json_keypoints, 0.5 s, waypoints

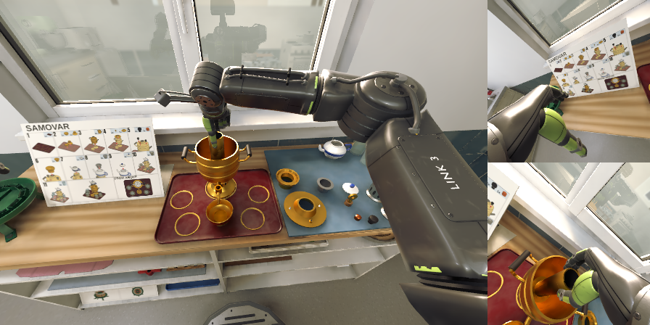R 558 42 243, 1 -1 -100, 100 1 1, 40, tips 16 19 125, 24 72 126, 6 75 125, -10 43 56, -22 42 51. L 342 441 304, -1 0 -100, -88 -48 1, 96, tips 15 12 123, 21 -106 124, 4 -106 125, -13 -107 122, -28 -104 102. Base. Head -6 42. Camera 105 -5 545, 74 -7 -67, -10 -100 0
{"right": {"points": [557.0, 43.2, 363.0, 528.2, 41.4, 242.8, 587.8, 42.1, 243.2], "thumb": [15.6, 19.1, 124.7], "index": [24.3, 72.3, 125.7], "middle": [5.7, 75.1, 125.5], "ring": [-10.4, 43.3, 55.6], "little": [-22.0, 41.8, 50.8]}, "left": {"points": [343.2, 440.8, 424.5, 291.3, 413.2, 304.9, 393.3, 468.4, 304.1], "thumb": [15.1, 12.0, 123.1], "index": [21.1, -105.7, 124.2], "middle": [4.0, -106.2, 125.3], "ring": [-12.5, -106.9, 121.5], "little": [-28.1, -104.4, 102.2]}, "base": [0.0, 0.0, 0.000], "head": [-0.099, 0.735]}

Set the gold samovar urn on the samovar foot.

{"right": {"points": [557.9, 43.1, 367.3, 514.4, 40.5, 247.4, 601.2, 42.7, 247.3], "thumb": [14.8, 4.0, 123.8], "index": [23.8, 88.8, 124.9], "middle": [5.7, 87.3, 125.6], "ring": [-9.4, 39.3, 59.6], "little": [-21.0, 38.8, 53.8]}, "left": {"points": [343.1, 440.7, 424.5, 291.2, 413.1, 304.9, 393.2, 468.3, 304.1]}, "base": [-0.1, -0.2, 0.000]}
